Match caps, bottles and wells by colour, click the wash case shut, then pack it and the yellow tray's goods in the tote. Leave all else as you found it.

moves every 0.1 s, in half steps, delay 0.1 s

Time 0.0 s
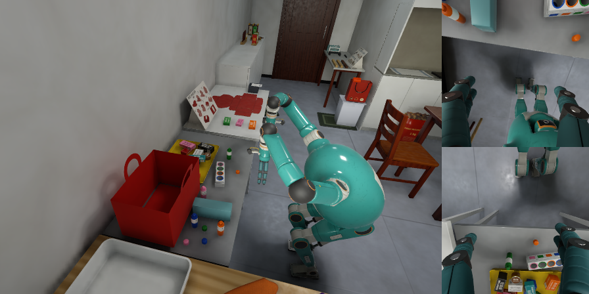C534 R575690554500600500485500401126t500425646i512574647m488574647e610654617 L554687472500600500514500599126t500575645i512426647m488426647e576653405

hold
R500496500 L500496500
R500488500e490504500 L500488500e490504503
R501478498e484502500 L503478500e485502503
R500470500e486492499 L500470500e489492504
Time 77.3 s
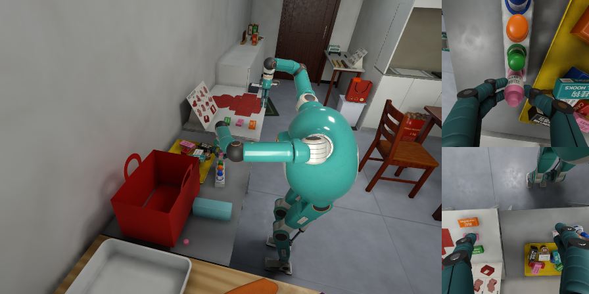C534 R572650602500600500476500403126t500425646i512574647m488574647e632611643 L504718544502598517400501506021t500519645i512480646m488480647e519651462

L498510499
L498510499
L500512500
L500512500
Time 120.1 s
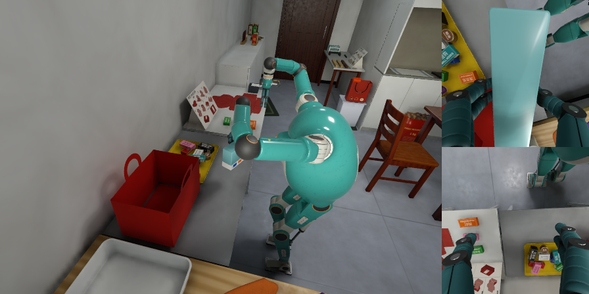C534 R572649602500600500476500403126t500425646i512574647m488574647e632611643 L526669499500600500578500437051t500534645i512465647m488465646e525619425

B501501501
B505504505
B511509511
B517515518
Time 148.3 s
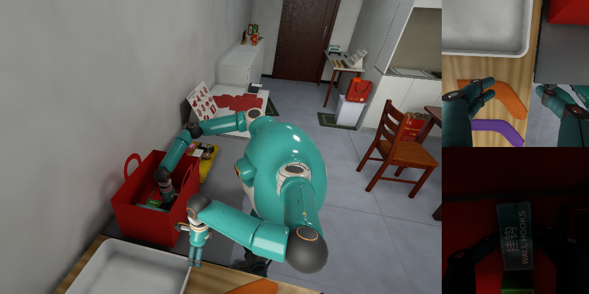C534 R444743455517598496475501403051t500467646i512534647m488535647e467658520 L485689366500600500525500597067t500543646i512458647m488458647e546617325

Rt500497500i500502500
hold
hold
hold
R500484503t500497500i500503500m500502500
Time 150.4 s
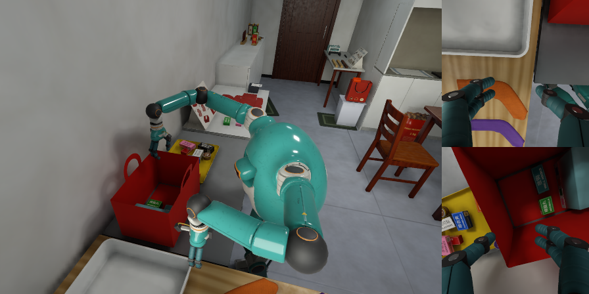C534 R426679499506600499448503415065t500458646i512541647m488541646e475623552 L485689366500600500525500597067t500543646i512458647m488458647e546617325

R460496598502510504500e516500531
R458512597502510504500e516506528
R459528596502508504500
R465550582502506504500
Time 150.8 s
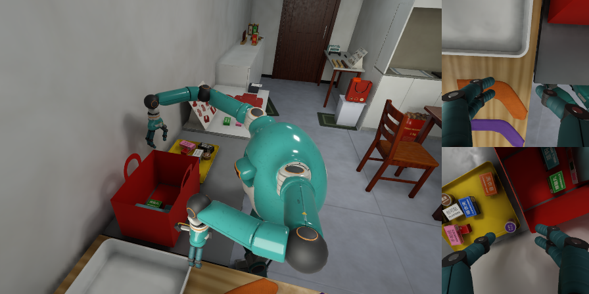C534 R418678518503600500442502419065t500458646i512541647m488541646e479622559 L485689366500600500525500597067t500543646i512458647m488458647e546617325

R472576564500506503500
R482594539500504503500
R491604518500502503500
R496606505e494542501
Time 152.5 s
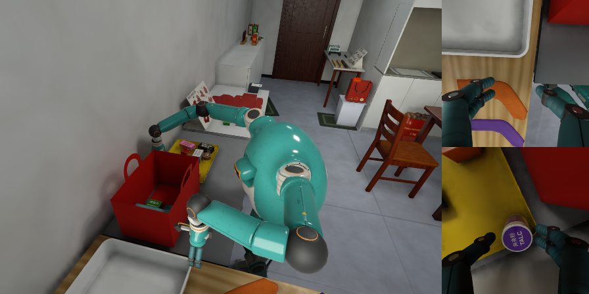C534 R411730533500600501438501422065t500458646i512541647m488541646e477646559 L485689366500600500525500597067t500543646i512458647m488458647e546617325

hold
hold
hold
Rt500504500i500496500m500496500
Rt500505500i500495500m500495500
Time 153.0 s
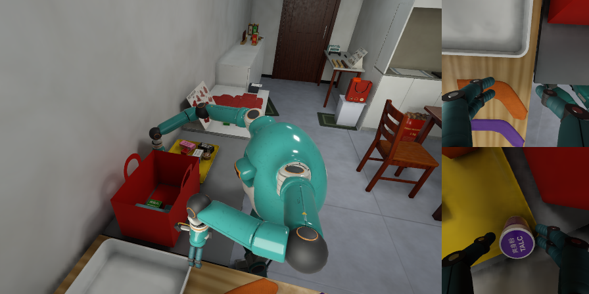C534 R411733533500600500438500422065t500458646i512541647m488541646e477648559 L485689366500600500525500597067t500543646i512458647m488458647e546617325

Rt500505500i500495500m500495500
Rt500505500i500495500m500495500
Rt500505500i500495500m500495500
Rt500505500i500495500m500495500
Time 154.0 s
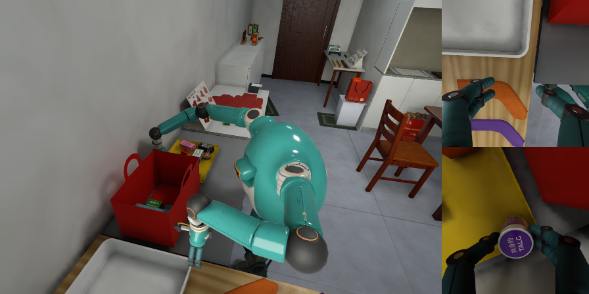C534 R411733533500600500438500422047t500467645i512530647m488532646e477648559 L485689366500600500525500597067t500543646i512458647m488458647e546617325

R500498500i500493499
R500486500i500492498m500492498
R500470500m500491498
R501444498
R507424495500502500500e507454513
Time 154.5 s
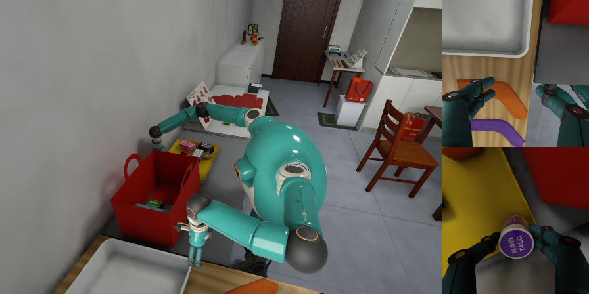C534 R411730533500600500438500422045t500469646i512530647m488531646e477646559 L485689366500600500525500597067t500543646i512458647m488458647e546617325

R508404493500504500500e509444515
R511398493501504498500e510446513
R511398493501504498500
R510394490
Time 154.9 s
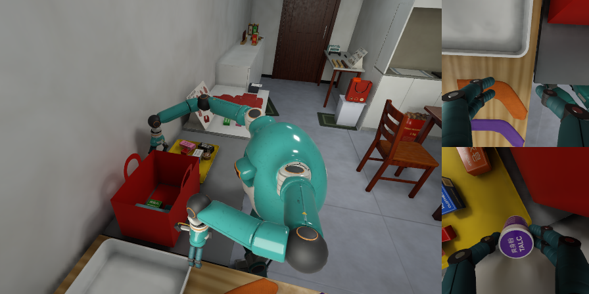C534 R413710532500600501436501423045t500469646i512530647m488531646e479636563 L485689366500600500525500597067t500543646i512458647m488458647e546617325

R514394486500504500500
R518398481501508498500
R524404470501512498500e507454495
R531412458500514500500
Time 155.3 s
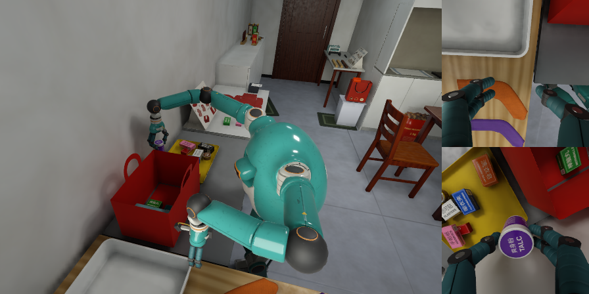C534 R415687529500600501433501426045t500469646i512530647m488531646e481626564 L485688366500600500525500597067t500543646i512458647m488458647e546617325

R538426443500518500500
R545440431501520498500
R552460419501524498500
R554478413500526500500
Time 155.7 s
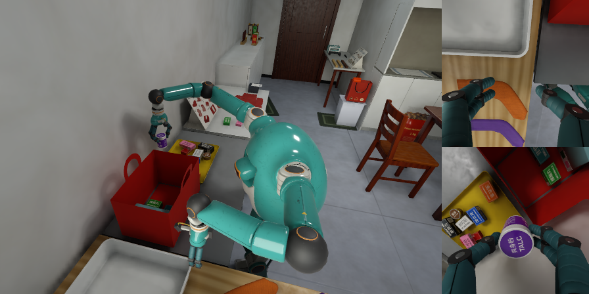C534 R423670517500600502424501435045t500469646i512530647m488531646e482618562 L485689366500600500525500597067t500543646i512458647m488458647e546617325

R553502414500526500500e489490478
R553524417500526500500e486496476
R547548428498524499500e485506478
R544568438497522500500
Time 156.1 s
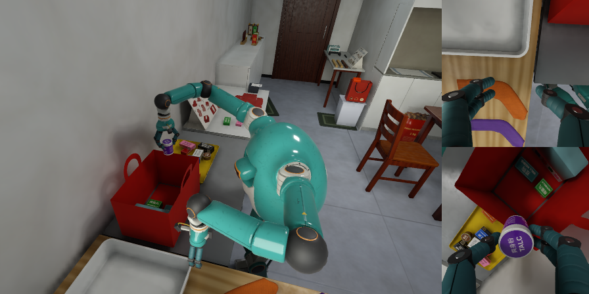C534 R436670498500600503413501451045t500469646i512530647m488531646e479616557 L485689366500600500525500597067t500543646i512458647m488458647e546617325

R537584453498518499500
R530594465498514499500
R523598475499510502500
R519600482499508502500e486540489
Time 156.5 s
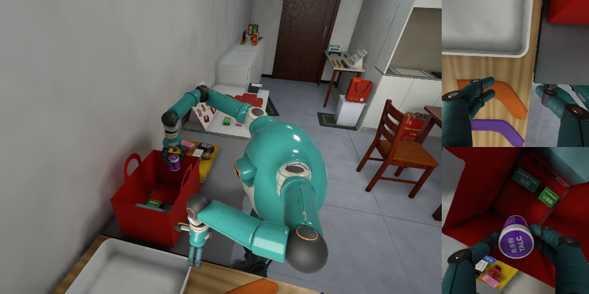C534 R444688487501600502407501464045t500469646i512530647m488531646e476622554 L485689366500600500525500597067t500543646i512458647m488458647e546617325

R517600485497508500500e488542490
R516602487498508499500e487548487
R516602487500506500500e487552484
R516600487499506502500e490554484
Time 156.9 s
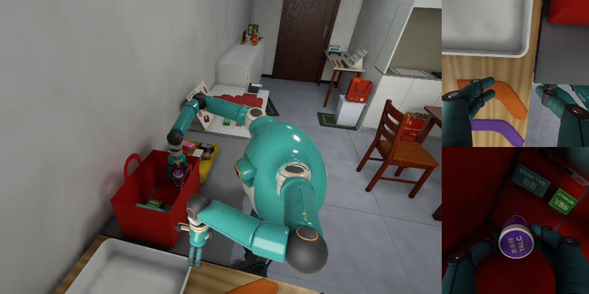C534 R448710483501600501405501470045t500469646i512530647m488531646e473632551 L485689366500600500525500597067t500543646i512458647m488458647e546617325

R512584492e493546487
R507566495500504500500
R504548495500502500500
R501532498
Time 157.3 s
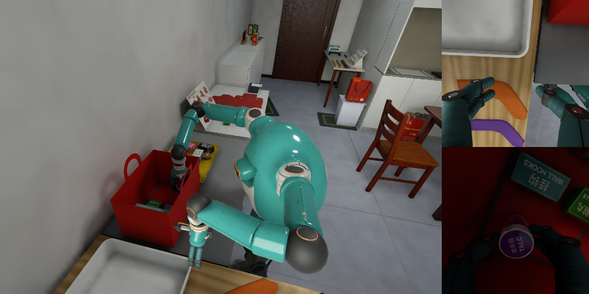C534 R451729481501600501404501473045t500469646i512530647m488531646e471642547 L485688366500600500525500597067t500543646i512458647m488458647e546617325

R500516500
hold
hold
hold
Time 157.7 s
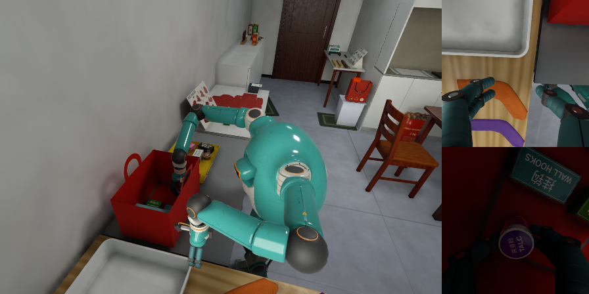C534 R451734481500600500404500473045t500469646i512529646m488531646e470645547 L485688366500600500525500597067t500543646i512458647m488458647e546617325

hold
R500500500
hold
hold
hold
R500500500
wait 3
Rt500509498i500494499m500494499
Rt500503500i500498500m500498500
R500502503t500499500i500501500m500501500
Rt500498500i500502500m500502500
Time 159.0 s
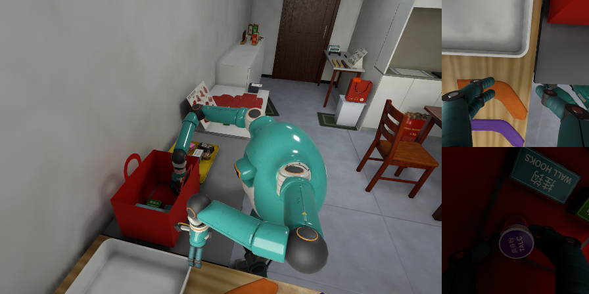C534 R451733481500600501404500473046t500468646i512530647m488532647e470645547 L485689366500600500525500597067t500543646i512458647m488458647e546617325

Rt500497500i500503500m500503500
Rt500496500i500504500m500504500
Rt500494500i500506500m500504500
hold
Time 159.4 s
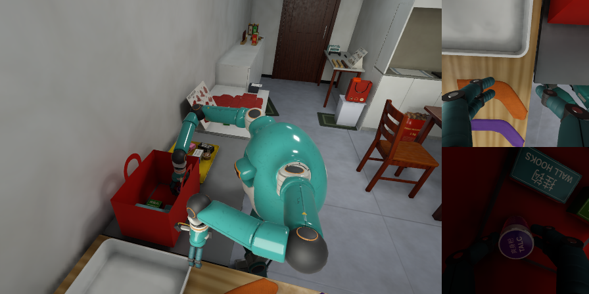C534 R451734481500600501404500473053t500464646i512534647m488535647e470645547 L485688366500600500525500597067t500543646i512458647m488458647e546617325

Rm500502500
hold
hold
hold
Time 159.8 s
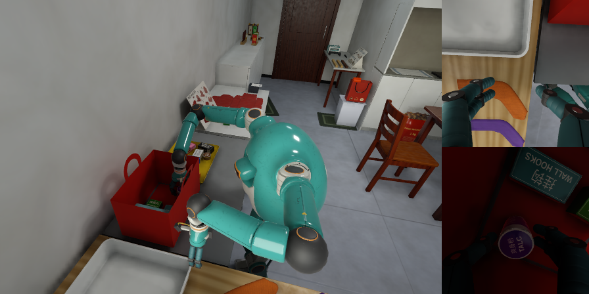C534 R451734481500600501404500473060t500461646i512537647m488538646e470645547 L485689366500600500525500597067t500543646i512458647m488458647e546617325

R500486500t500495500i500505500m500505500
R500470500
R497446500500498500500
R493428502500496500500i500502500m500502500
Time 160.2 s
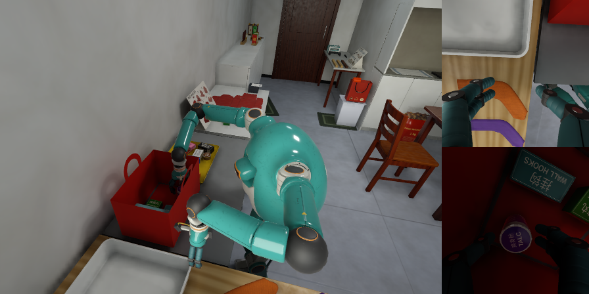C534 R451729481500600501404500473068t500457646i512541647m488541647e471643547 L485689366500600500525500597067t500543646i512458647m488458647e546617325

R488410503500492500500
R485402503500490500500i500501500
R483398505500490500500e509444507
R484398508501488498500e511444509
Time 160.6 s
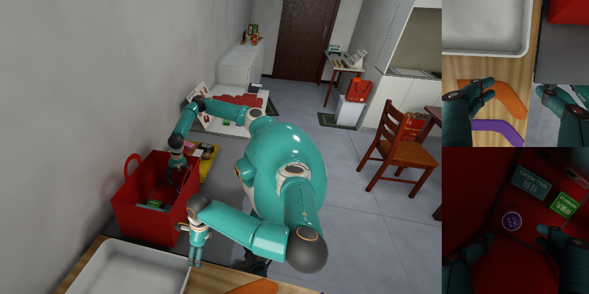C534 R448709482500600500405500467069t500456646i512542647m488542647e472634550 L485689366500600500525500597067t500543646i512458647m488458647e546617325

R488400518501486498500e516450518
R498408532500484497500e522458527
R508416550500484500500
R519430569500482500500
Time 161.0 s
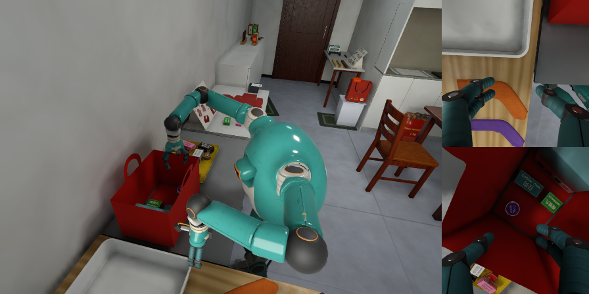C534 R446687487500600500410500457070t500456646i512543647m488542647e476623554 L485689366500600500525500597067t500543646i512458647m488458647e546617325

R529450582500482500500
R537470588500482500500
R540496591501480498500
R541518589501478498500
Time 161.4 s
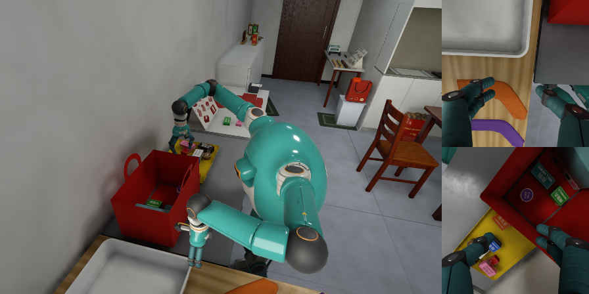C534 R453678505500600500417500445070t500456646i512543647m488542647e488618569 L485689366500600500525500597067t500543646i512458647m488458647e546617325

R534548576500474500500
R523572557500470500500
R514590537501470498500e519514518
R508598522501470498500e502522507
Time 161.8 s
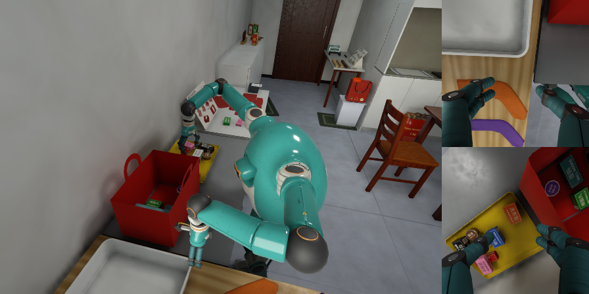C534 R460690521500600500430500429070t500456646i512543647m488542647e501620582 L485688366500600500525500597067t500543646i512458647m488458647e546617325

R504600511500472500500e492532504
R502606507500474500500e481536495
R499604504499474502500
R499600504499476502500
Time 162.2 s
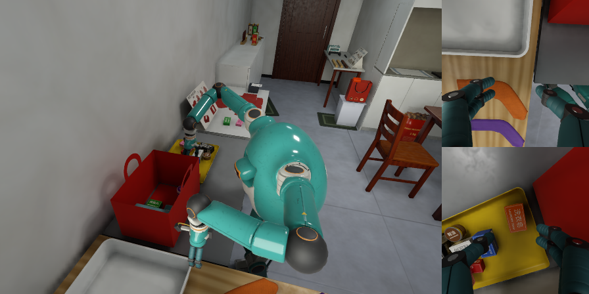C534 R461713523501600500447500415070t500456646i512543647m488542647e500626582 L485689366500600500525500597067t500543646i512458647m488458647e546617325

R500588503500484500500
R499568502502490501500
R499540502
R500514500
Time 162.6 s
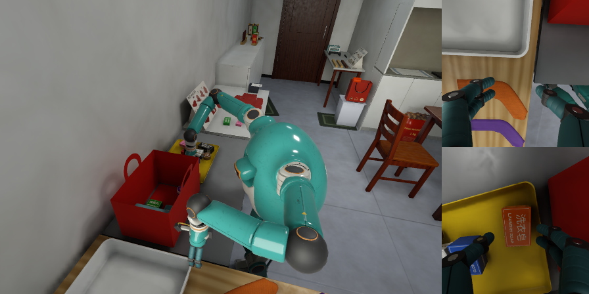C534 R461730524500600500457500410070t500456646i512543647m488542647e495635580 L485689366500600500525500597067t500543646i512458647m488458647e546617325

R500502500500500500500
R500500500
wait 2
R501516498
R502534497500498500500
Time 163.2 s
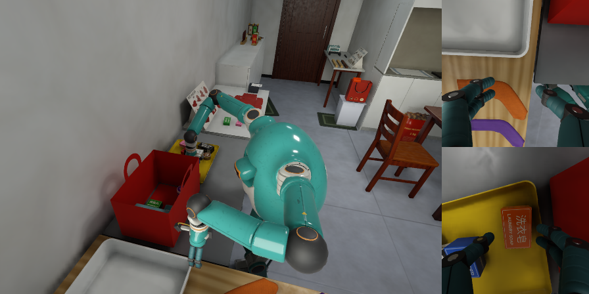C534 R461731524500600500457500410070t500456646i512543647m488542647e495636580 L485689366500600500525500597067t500543646i512458647m488458647e546617325

R501536496
R500528497
R500516500
hold
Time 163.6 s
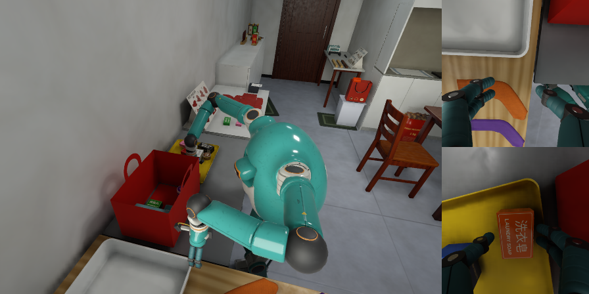C534 R461738523500600500458500409070t500456646i512543647m488542647e493640578 L485689366500600500525500597067t500543646i512458647m488458647e546617325

hold
Rt500504500i500496500m500496500
Rt500505500i500495500m500495500
Ri500495500m500495500
Rt500505500i500495500m500495500
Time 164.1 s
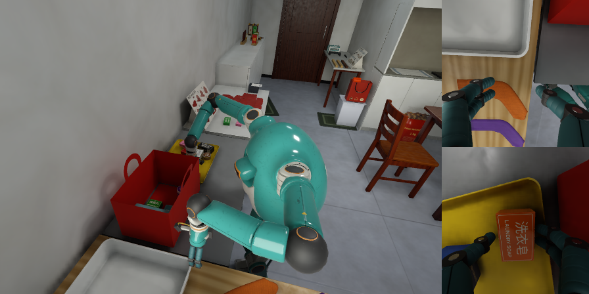C534 R461739523500600500458500409064t500459646i512540647m488540647e493640578 L485689366500600500525500597067t500543646i512458647m488458647e546617325

Rt500505500i500495500m500495500
Rt500505500i500495500m500495500
Rt500505500i500495500m500495500
Rt500501500i500499500m500499500
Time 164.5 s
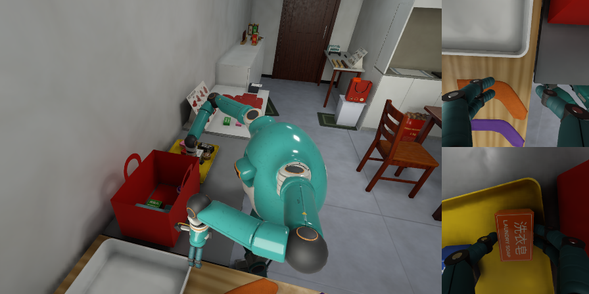C534 R461739523500600500458500409054t500464646i512535647m488535647e493640578 L485689366500600500525500597067t500543646i512458647m488458647e546617325

Rt500505499i500497500m500497500
Rt500509498i500494499m500494499
R500498500t500511498i500492499m500492499
R500486500
R500470500t500511498i500491498m500491498
R500448500500498500500
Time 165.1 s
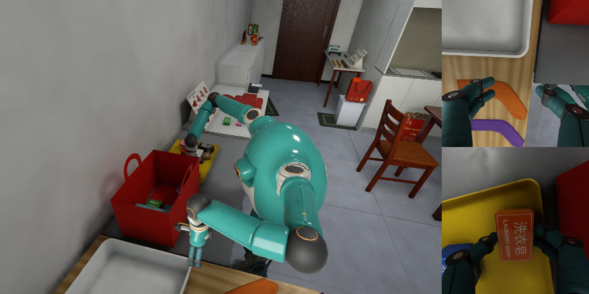C534 R461737523500600500458500409052t500465646i512534647m488534647e493640579 L485689366500600500525500597067t500543646i512458647m488458647e546617325

R500426500500496500500
R501410498500494500500e521450512
R503400500500492500500
R501396498500490500500
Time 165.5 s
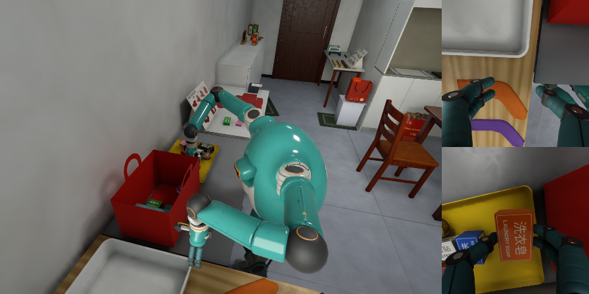C534 R461720523500600500461500408051t500465646i512534647m488534646e497632581 L485688366500600500525500597067t500543646i512458647m488458647e546617325

R501398498498490499500
R498398496498490499500
R493398489500492500500
R483402479500492500500
